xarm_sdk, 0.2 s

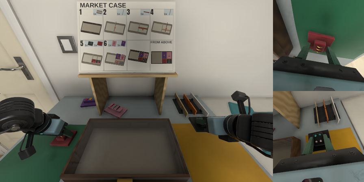R 512 -271 108, 75 2 -67, 3 -100 0, 33. L 506 320 30, 36 -1 -93, 4 100 0, 55. Base. Head 0 32. Camera 236 0 421, 85 0 -53, 0 -100 0
right.set_servo_cartesian([511.9, -271.1, 108.1, 179.7, -48.2, 2.0])
right.set_gripper_position(254)
left.set_servo_cartesian([506.1, 320.3, 30.2, 180.0, 20.9, 177.6])
left.set_gripper_position(423)
base.move(0.0, 0.0, 0.0)
head.move(0.0, 32.1)

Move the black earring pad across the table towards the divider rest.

right.set_servo_cartesian([509.9, -322.1, 92.1, 179.6, -48.2, 1.9])
right.set_gripper_position(151)
left.set_servo_cartesian([506.1, 320.5, 29.8, 179.9, 20.8, 177.6])
base.move(0.0, -0.2, 0.0)
head.move(-0.1, 32.2)
